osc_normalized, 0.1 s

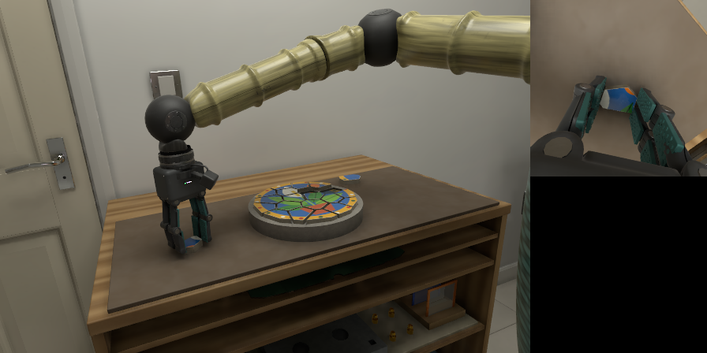R 677 231 37, 0 0 -100, -15 99 0, 45. Base. Camera 74 440 343, 79 -53 -30, -57 -82 -7

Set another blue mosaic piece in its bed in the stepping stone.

[0.000, -0.003, 0.001, 0.000, 0.000, 0.000, 0.27, 0.000, 0.000, 0.000]
